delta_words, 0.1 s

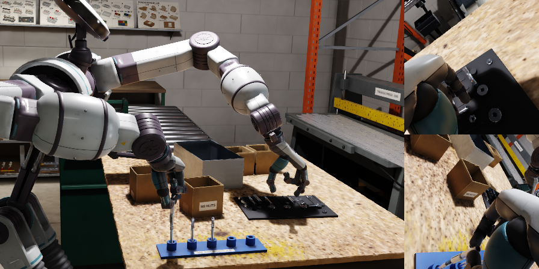R -53 485 1325, 20 98 2, 34 -9 93, 0, tips 24 45 133, 27 70 135, 9 56 78. L 299 554 1699, -17 98 -4, -97 -18 -18, 41, tips 22 -16 147, 22 -100 148, 9 -55 93. Base. Camera 615, 1 21 98, 100 -4 0

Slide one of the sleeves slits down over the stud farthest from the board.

R down 5 tipaway 0t501507497i501493496m500500500 L up 1t500500500i500500500m500500500 B500500500
